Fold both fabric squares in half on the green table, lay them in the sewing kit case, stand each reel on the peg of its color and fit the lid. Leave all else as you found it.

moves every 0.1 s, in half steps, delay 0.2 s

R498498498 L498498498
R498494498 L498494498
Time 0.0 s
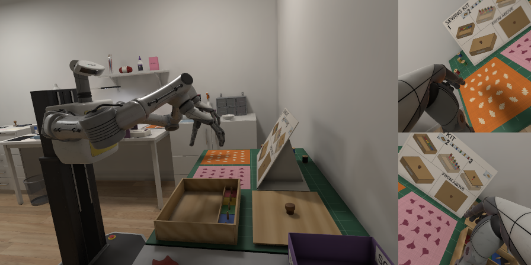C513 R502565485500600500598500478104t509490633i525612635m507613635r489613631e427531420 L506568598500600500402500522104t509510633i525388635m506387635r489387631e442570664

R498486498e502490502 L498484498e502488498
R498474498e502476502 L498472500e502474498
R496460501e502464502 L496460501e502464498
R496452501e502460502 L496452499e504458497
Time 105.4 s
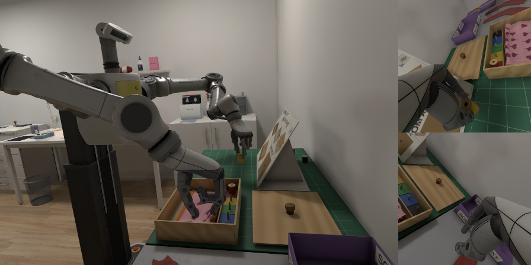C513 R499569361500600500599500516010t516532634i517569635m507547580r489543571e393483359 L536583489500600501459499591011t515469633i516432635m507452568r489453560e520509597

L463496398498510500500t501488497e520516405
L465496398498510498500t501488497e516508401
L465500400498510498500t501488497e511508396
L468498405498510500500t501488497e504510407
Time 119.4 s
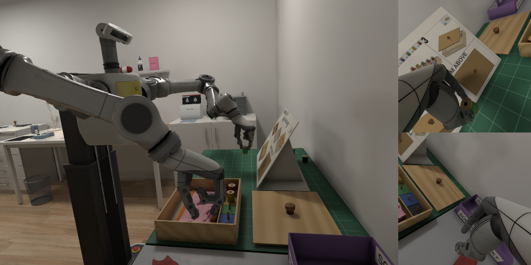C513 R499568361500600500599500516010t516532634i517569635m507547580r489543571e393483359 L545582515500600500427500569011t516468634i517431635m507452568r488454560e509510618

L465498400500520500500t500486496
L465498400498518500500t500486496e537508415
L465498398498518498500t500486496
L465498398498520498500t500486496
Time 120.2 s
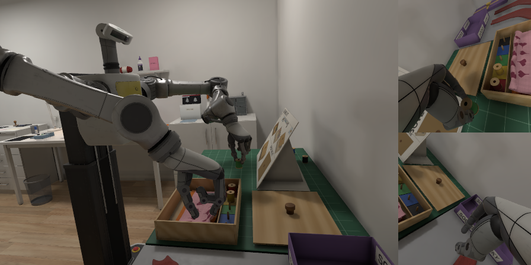C513 R499568361500600500599500516010t516532634i517569635m507547580r489543571e393483359 L531582471499600500450499587011t516468634i517431635m507452568r488454560e524514580

L465498400498520498500t500486496e503498401
L465496400498520498500t500486496
L468498407498518500500t500486496
L472498419498518500500t500486496
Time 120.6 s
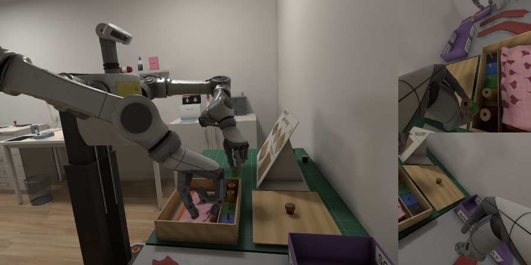C513 R498569361500600500599500516010t516532634i517569635m507547580r489543571e393483359 L524583448500600500463500593011t516468634i517431635m507452568r488454560e525513559

L475502433498516500500t500486496
L479510448t500486496
L483520460t500486496
L484526470t500486496
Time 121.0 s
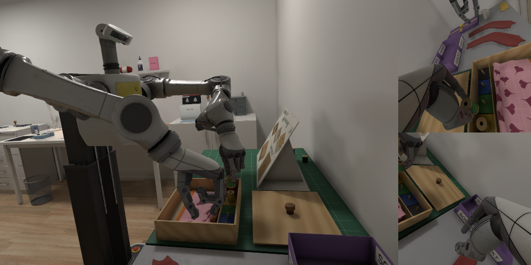C513 R498568361500600500599500516010t516532634i517569635m507547580r489543571e393483359 L519584433499600500473499596011t516468634i517431635m507452568r488454560e523514544

L487522479t500486496
L493510493t500486496
Lt500486496
Lt500486496
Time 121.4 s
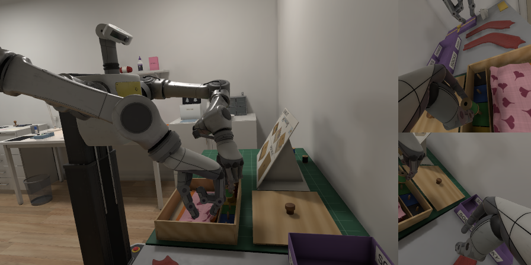C513 R499569361500600500599500516010t516532634i517569635m507547580r489543571e393483359 L517588427499600500473500596011t516468634i517431635m507452568r488454560e521518539

Lt500486496
Lt500486496
L498500502t500486496
L500508502t500486496e497502492
L500518502t500486496e497506490
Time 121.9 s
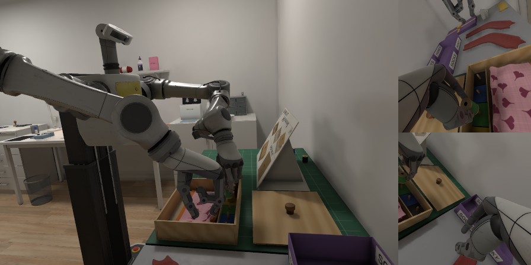C513 R499568361500600500599500516010t516532634i517569635m507547580r489543571e393483359 L517588428500600500473500596011t516468634i517431635m507452568r488454560e521519539

L500524502t500486496e495518495
L500526502t500486496e495524493
L498522502t500486496e495520493
L496524502t500486496e495520493
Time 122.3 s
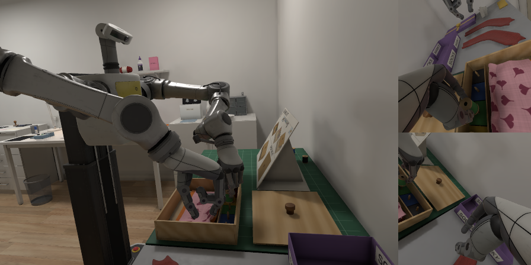C513 R499568361500600500599500516010t516532634i517569635m507547580r489543571e393482359 L518593428499600500473500596011t516468634i517431635m507452568r488454560e520521539

L498524502500500498500t500486496
L500524502t500486496
Lt500486496
L498502502t500486496
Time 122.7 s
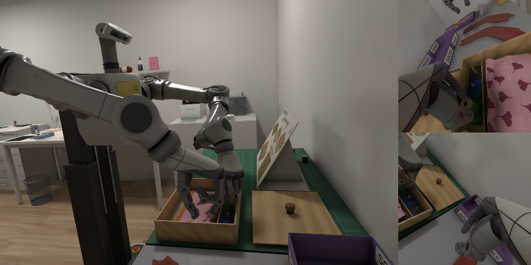C513 R499568361500600500599500516010t516532634i517569635m507547580r489543571e393483359 L517599427500600500473500596011t516468634i517431635m507452568r488454560e520525538

Lt500486496
Lt500486496
Lt500490497i502510497
Lt500497499i501503499
Lt500501500i500499500
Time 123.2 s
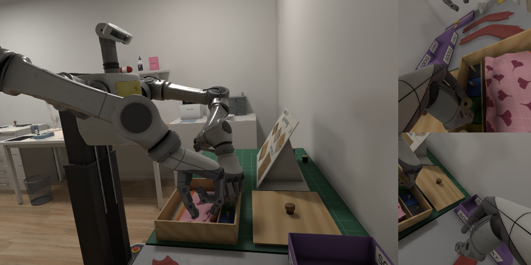C513 R499568361500600500599500516010t516532634i517569635m507547580r489543571e393483359 L517599427500600500473500596011t515468634i517431635m507452568r488454560e519526538

hold
Li500499500
L496496502t500501500
hold
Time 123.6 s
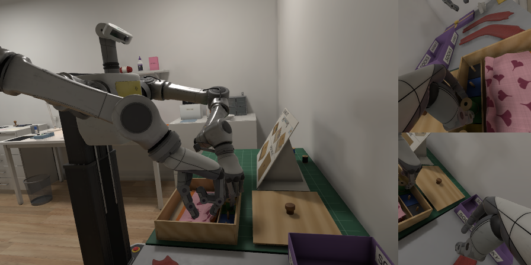C513 R499568361500600500599500516010t516532634i517569635m507547580r489543571e393483359 L517599427500600500473500596014t515470634i517429635m507452568r488454560e519526538

L496494502
L496494502t500501500i500499500
L496490502
L496484502m500501503r500501503
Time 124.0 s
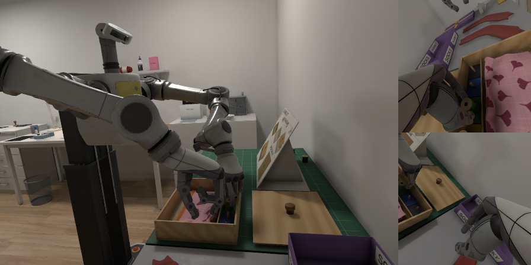C513 R499568361500600500599500516010t516532634i517569635m507547580r489543571e393483359 L517599428500600500473500596015t515471634i517429635m507452568r488454560e520526538

L494474503t500501500i500499500m500501506r500501506
L497466504i499499500m499500506
L503454510i499499500m499500507r501501506
L508448517m500500502r501501505
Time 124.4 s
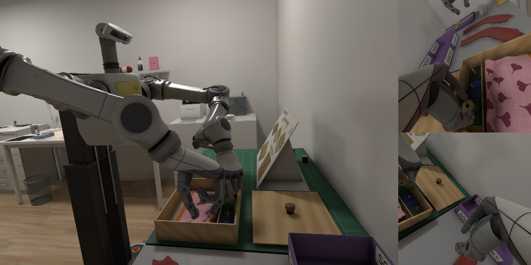C513 R499569361500600500599500516010t516532634i517569635m507547580r489543571e393483359 L516595428500600500473500596016t515472634i517427635m507453572r488455565e520523539

L514454532498496502500m500500502r500501504
L518466550498492502500t500503500i500498500m500500502r500501502e514474545
L526482575497486504500t499506500i500494500
L530492595495482507500t499507500i500494500m500500502r500500501
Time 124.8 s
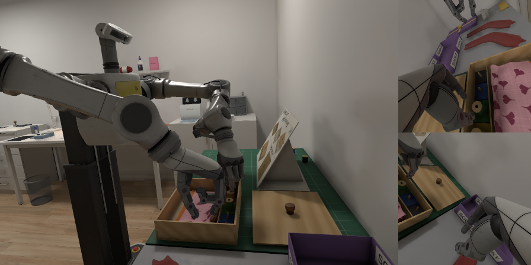C513 R498569361500600500599500516010t516532634i517569635m507547580r489543571e393483359 L519586432500600499471501596017t515472634i516426635m507453576r489456570e523516546

L533498605495480507500m500500502
L534500607495480507500m500500502e501510605
L534500607495480507500e495506605
L534500607497482504500e489506604
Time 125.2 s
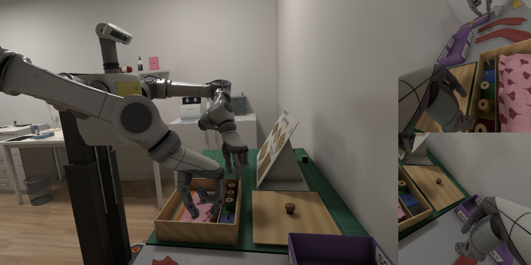C513 R499568361500600500599500516010t516532634i517569635m507547580r489543571e393482359 L526584452496600495458503591027t514479634i516420635m507453579r489456571e524519569

L534500607497482504500e483504603
L536500606495482507500e478496600
L534500607495482507500
L534500609497482506500
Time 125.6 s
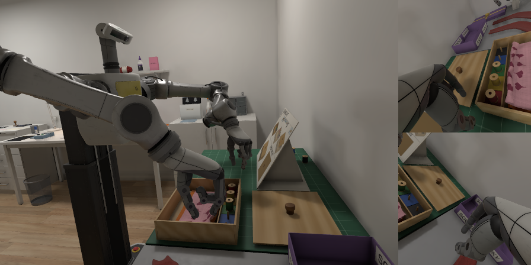C513 R499568361500600500599500516010t516532634i517569635m507547580r489543571e393483359 L533584474494599490446505584027t514479634i516419635m507453580r489456572e521519592

L534498607497482506500
L534500607495480505500
L536500606495480505500e456480582
L534500607495482507500e457474572
